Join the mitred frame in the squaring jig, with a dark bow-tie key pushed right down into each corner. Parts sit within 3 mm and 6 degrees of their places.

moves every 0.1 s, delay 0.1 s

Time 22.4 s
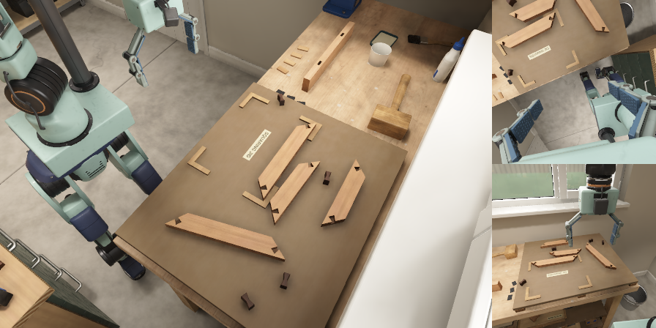C556 R456630399500600500433501425138e369555400

hold
B501502502
B502508507
B503516513
B505523518
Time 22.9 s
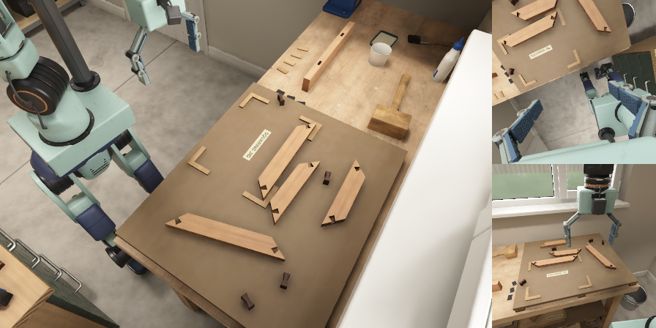C556 R459630403501600501435501424138e371555402

B507529522
B507531525
B507532526
B506530524
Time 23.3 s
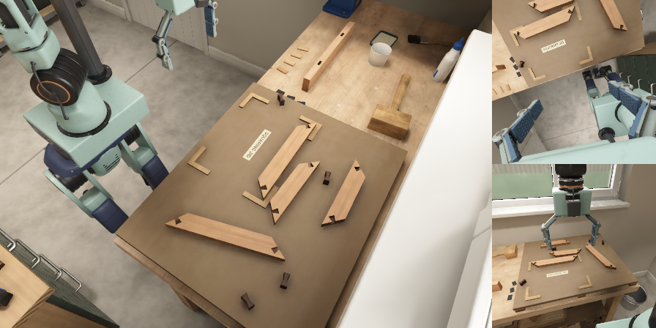C556 R469630418500600500441500420138e382555410

B506526521
B504519515
B503512510
hold
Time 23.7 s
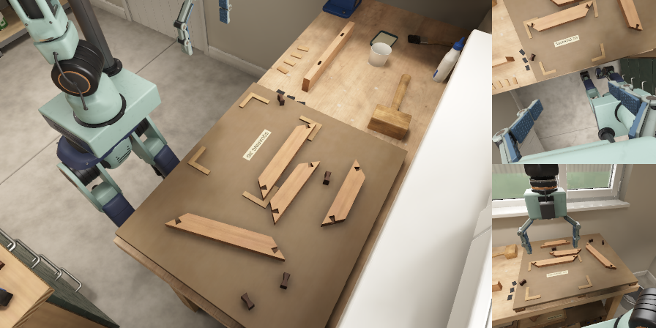C556 R476631429500600500445500417138e390555417

hold
hold
hold
hold
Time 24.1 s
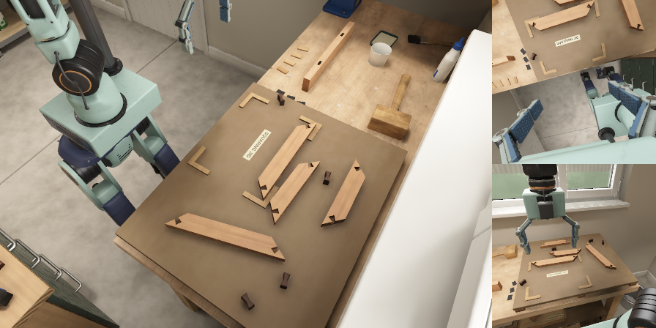C556 R476630428500600500445500417138e390555416

hold
R500501499500500500460
R501505492500499500460
R502511483500499500460
R503518470500498500460
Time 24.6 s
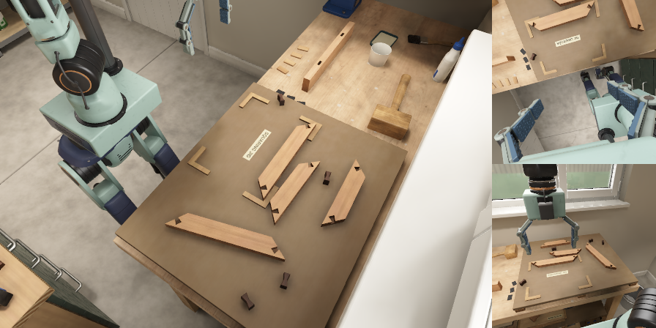C556 R476632426500600500445500416125e390555416

R504524460500497500460
R504528454500496500460
R505531451500496500470
R505531450499496500500
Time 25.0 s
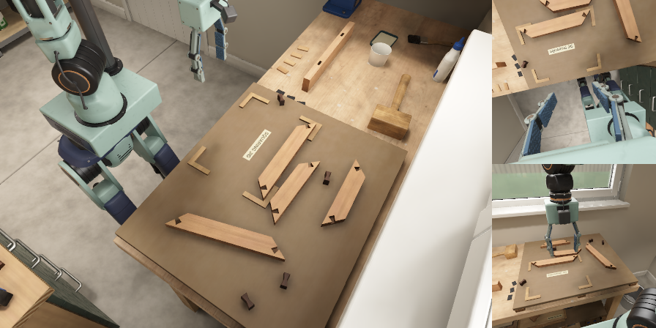C556 R478643408500600501449501414068e394555415

R505531450499496500500
R505531450499496500500
R505531450499496500500
R505531450499496499500
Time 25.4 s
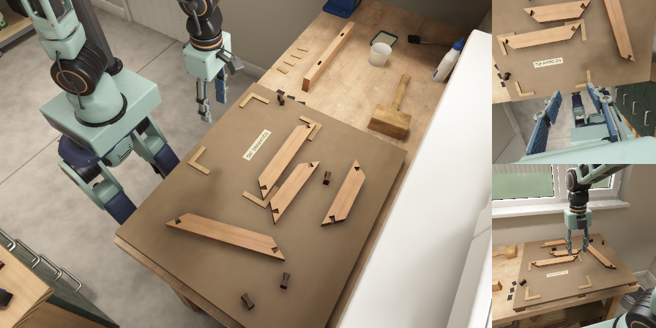C556 R480657387499600501455501411060e406556413

R505532449499495499500
R505531449499495500500
R506531450499496500500
R506532449499496499500
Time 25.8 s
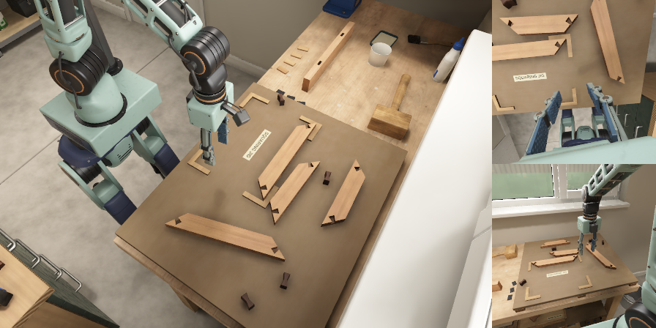C556 R483670364499600501461500408060e421560405

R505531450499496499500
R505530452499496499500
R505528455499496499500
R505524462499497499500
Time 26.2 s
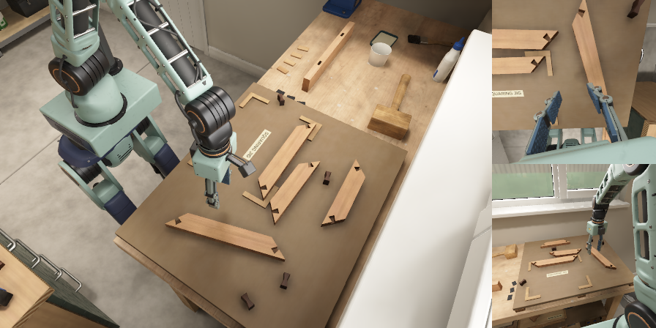C556 R485684343500600501467500406060e435568393

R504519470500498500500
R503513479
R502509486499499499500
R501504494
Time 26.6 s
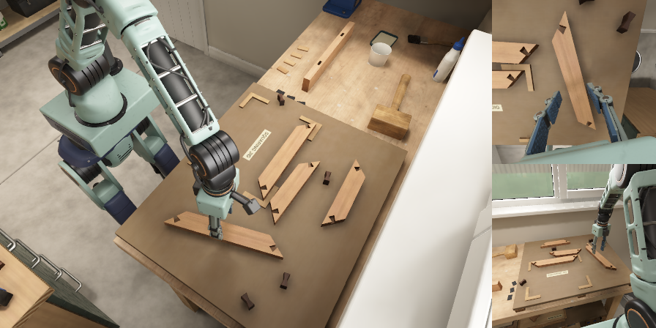C556 R486691331499600501469501405060e440573385

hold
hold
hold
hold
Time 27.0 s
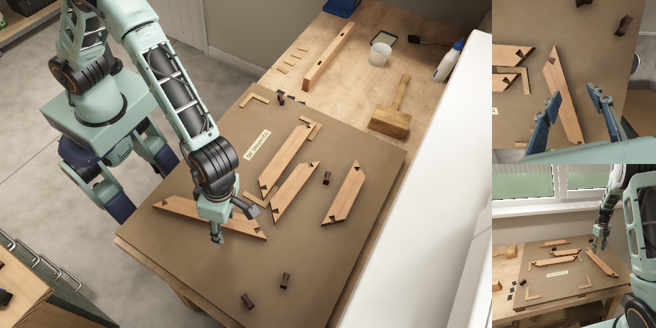C556 R486692330500600500470500405060e440573385

R495498506
R490497513
R484495521
R480495526
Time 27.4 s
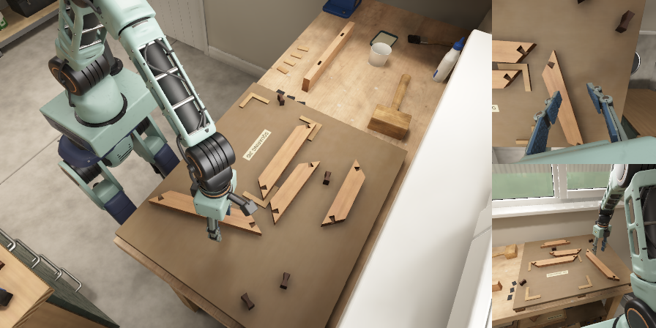C556 R483691334500600500470500405060e436570389

R480498526500500501500
R484501522
R489504515
R494506508
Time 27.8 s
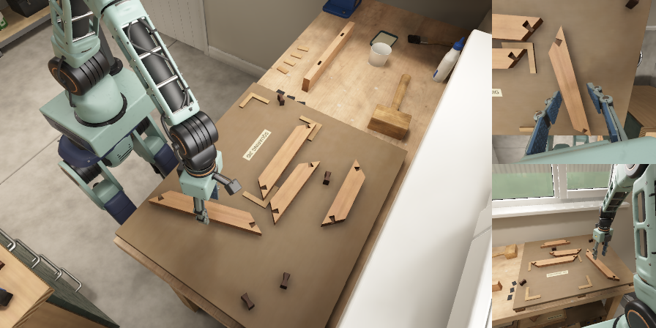C556 R475691344500600499470499405060e430565394

R497505504
hold
hold
hold
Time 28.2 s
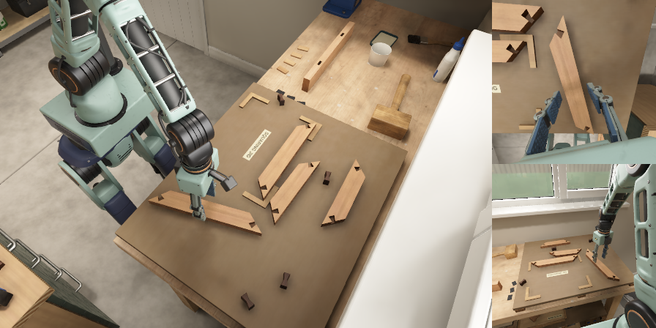C556 R474692346500600500470500405060e430565394

R499506502
R497513504e507503500
R497518504
R499519501
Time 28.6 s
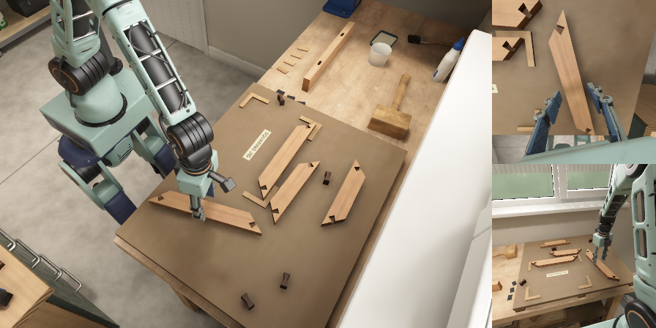C556 R473697347500600500470500405060e433566394

R500516500
R500511500
hold
R500501500
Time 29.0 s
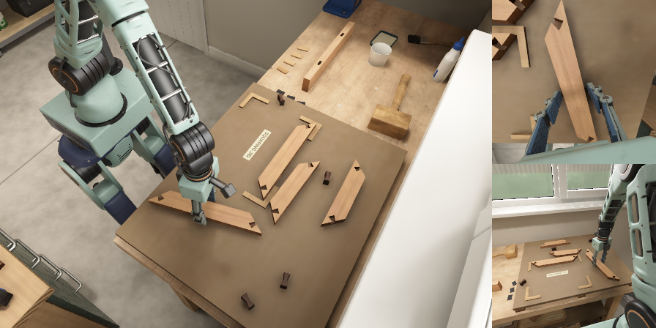C556 R473702347499600500470500405060e435568392

R500500500
R500500500500500500472
hold
hold
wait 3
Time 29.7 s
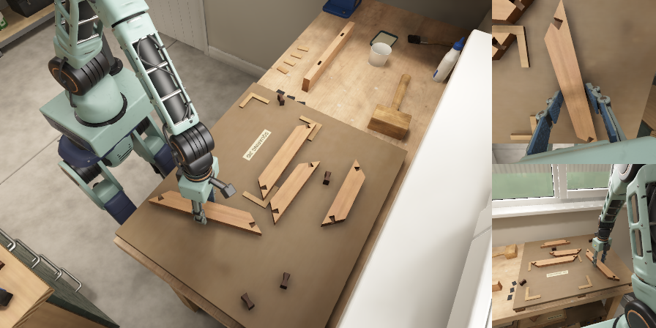C556 R473702347500600500470500405045e435568392

hold
hold
hold
hold
R500490500
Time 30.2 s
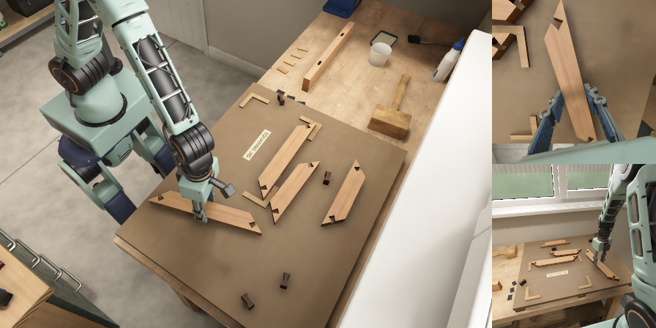C556 R473702347500600500470500405045e435568392

R500478502500501500500
R503467509500509500500
R506463519500519500500
R511473535500528500500
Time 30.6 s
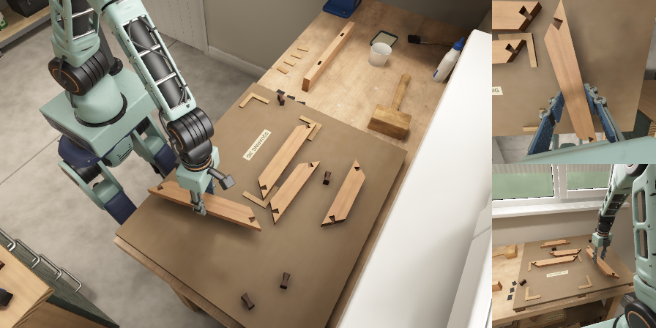C556 R475690351500600500457500410045e429563399

R514486549500533500500
R517495554499535500500
R517498554500535500500
R516500555501536500500
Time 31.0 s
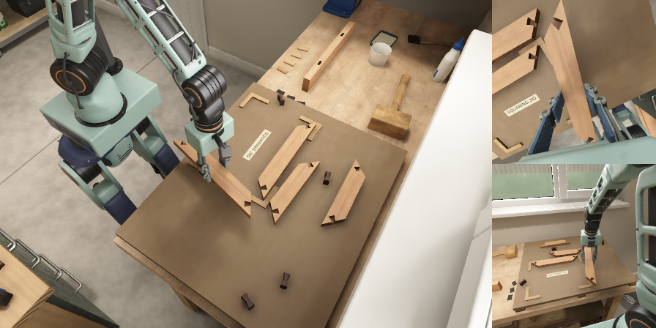C556 R481686373500600499418499443045e425560410

R516500555501535500500
R517500556500536499500
R516501555500536499500
R515505552501534499500
